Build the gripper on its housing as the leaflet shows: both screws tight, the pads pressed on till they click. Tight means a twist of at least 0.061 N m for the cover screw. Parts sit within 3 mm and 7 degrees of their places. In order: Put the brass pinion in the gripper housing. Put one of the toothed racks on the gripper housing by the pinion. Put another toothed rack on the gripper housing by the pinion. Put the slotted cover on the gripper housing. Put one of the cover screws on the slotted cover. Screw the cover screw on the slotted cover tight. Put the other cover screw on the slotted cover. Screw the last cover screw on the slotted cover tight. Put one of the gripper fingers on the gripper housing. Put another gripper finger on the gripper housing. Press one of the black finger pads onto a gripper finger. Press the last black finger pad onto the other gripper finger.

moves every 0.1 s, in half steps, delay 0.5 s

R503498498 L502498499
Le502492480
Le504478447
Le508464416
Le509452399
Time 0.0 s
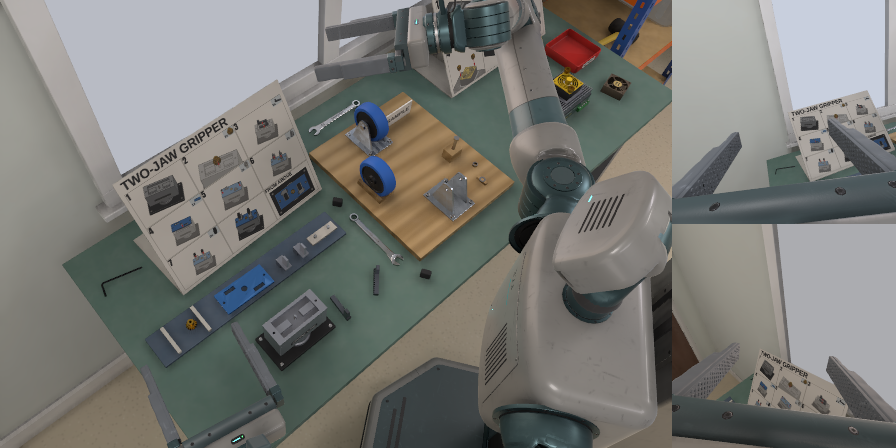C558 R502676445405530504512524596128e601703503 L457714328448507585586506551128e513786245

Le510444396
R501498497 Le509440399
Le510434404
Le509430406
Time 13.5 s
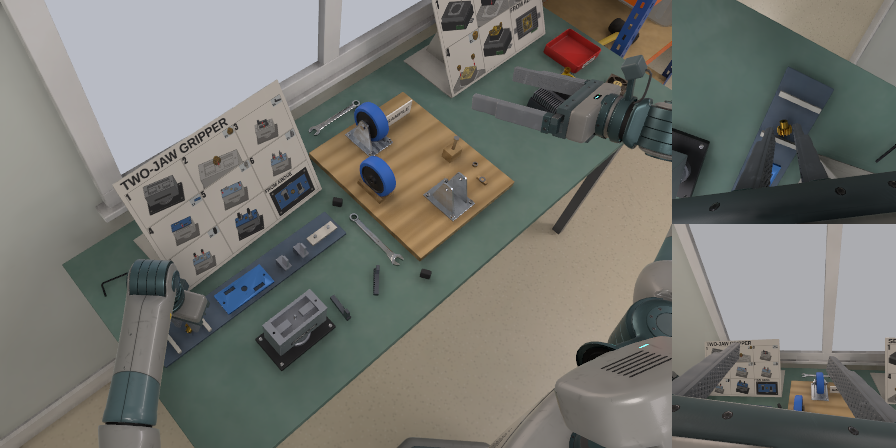C558 R574676429425530558565524572128e688703419 L437794370503599513403500525027e440738277

L500500496
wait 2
L498512490501504498500
L495524485501510498500
L495534481
L495536481
L497528486
hold
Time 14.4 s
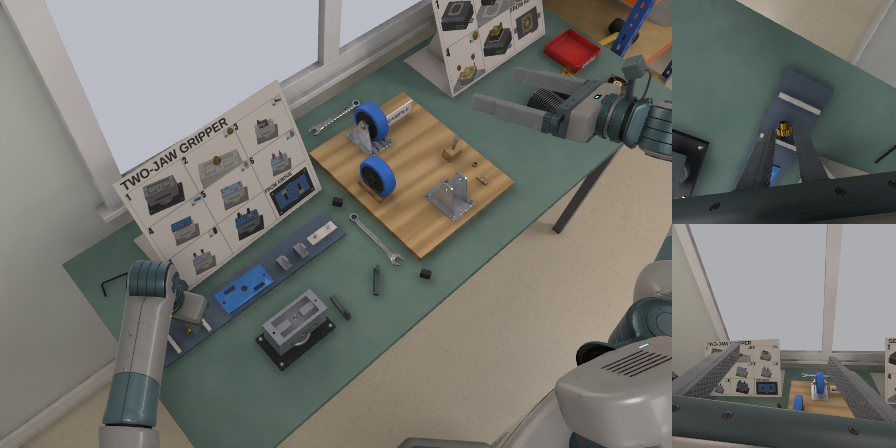C558 R574676429425530558565524572128e688703420 L437794370503599513403500525027e440738276

hold
hold
L499500497502500501473
hold
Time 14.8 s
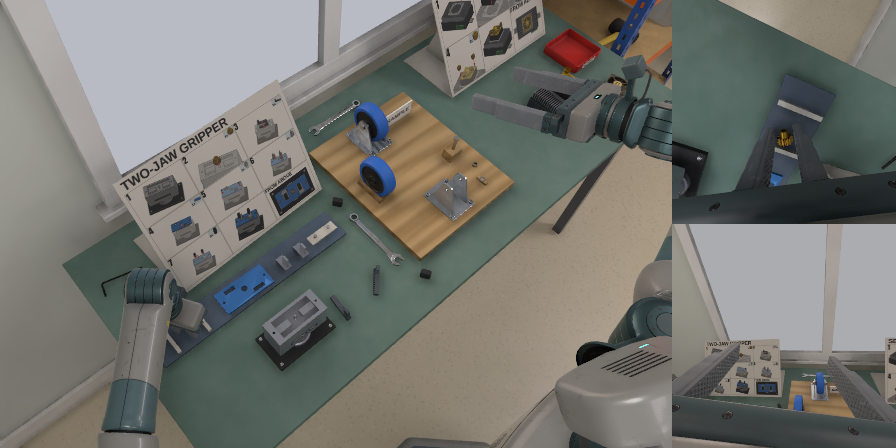C558 R574676429425530558565524572128e688703420 L436799367505599513404501529027e440740274

L501498498
L501498498500500500500
hold
hold
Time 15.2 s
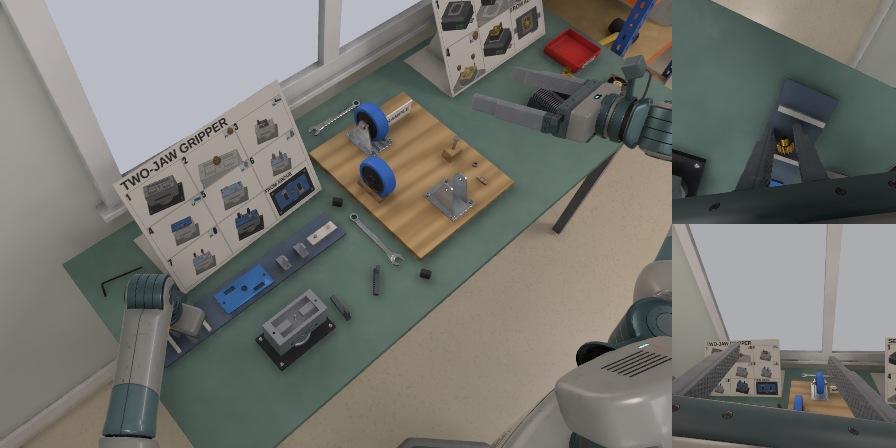C558 R574676429425530558565524572128e688703420 L436801367505599513404501529027e440741273

hold
L501484498500510500500
L502470496500522500500
L503460497500544500500
L505456498500564500500
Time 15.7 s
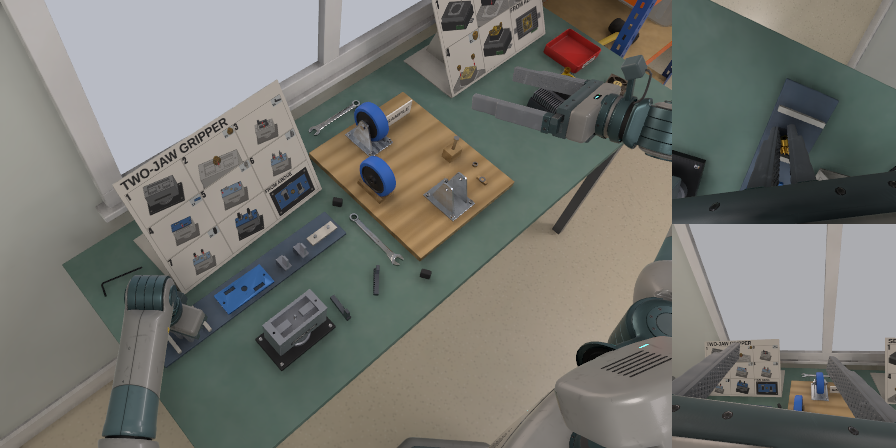C558 R574676429425530558565524572128e688703420 L436801367504599513404500529012e440741273

L510456498499582502500
L513456499497590501500
L518456499497594503500
L522458500496596505500
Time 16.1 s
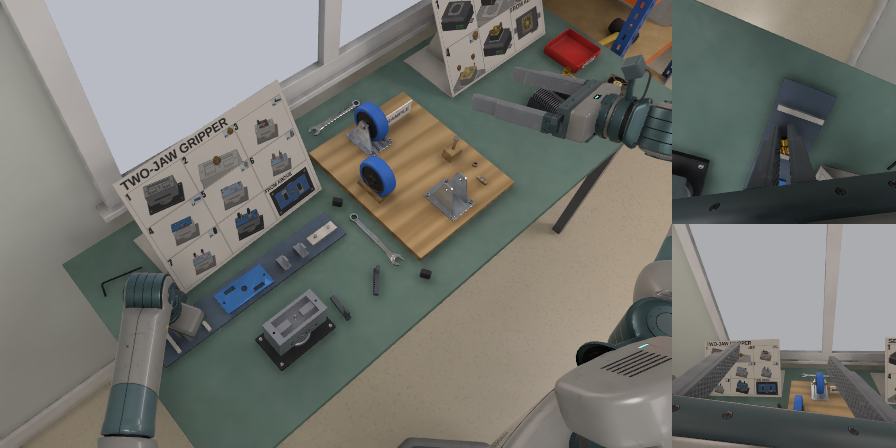C558 R574676429425530558565524572128e688703420 L436798367506599513408500538012e440739274

L524460499498596506500
L526462500497596507500
L529462499499596508500
L530466500498596510500
